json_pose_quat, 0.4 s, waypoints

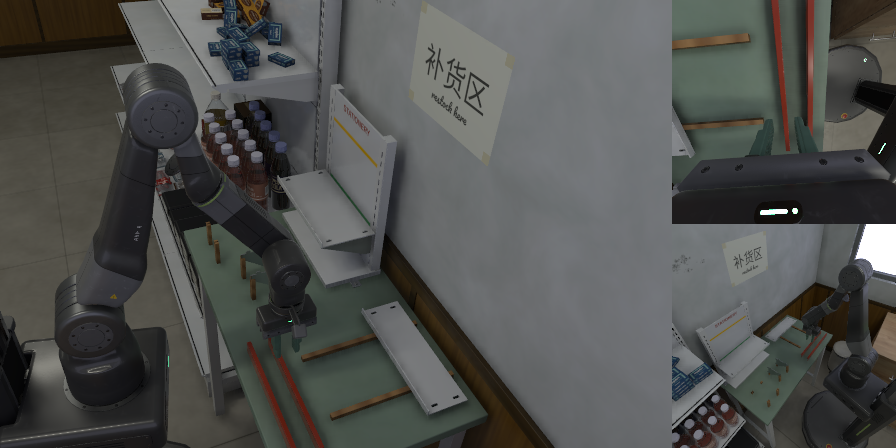R 419 -13 921, 0 0 -100, -97 -22 0, 30. Base. Camera 305 -817 1884, 19 76 -62, 98 -20 6
{"arm": {"position": [0.419, -0.013, 0.921], "rotation": [0.002, -0.783, 0.623, -0.001], "gripper": 0.030}, "base": [0.000, 0.000, 0.000]}

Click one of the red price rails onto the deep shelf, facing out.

{"arm": {"position": [0.429, -0.058, 0.868], "rotation": [0.002, -0.782, 0.623, 0.000]}}
